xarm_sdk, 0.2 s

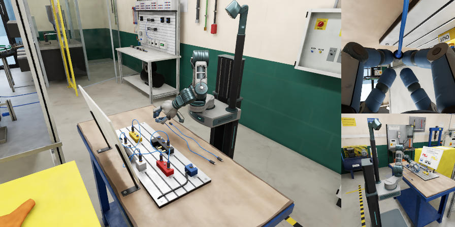R 526 123 105, 43 -62 -66, 81 -6 58, 20, tips 0 -22 156, 20 0 156, 0 17 154, -18 0 154. Base. Camera 1053 1200 706, -45 -78 -43, -87 50 -1
arm.set_servo_cartesian([525.9, 122.6, 104.8, 138.4, 28.8, 62.8])
arm.set_gripper_position(108)
arm.move_thumb(0.0, -22.0, 156.1)
arm.move_index(20.2, 0.0, 155.5)
arm.move_middle(0.0, 17.2, 154.1)
arm.move_ring(-17.6, 0.0, 154.0)
base.move(0.0, 0.0, 0.0)

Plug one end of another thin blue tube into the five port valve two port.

arm.set_servo_cartesian([553.5, 175.3, 121.6, 138.8, 28.2, 78.5])
arm.set_gripper_position(17)
arm.move_thumb(0.0, -18.1, 154.1)
arm.move_index(14.2, -1.0, 152.5)
arm.move_middle(0.0, 13.2, 152.1)
arm.move_ring(-13.6, 0.0, 152.0)
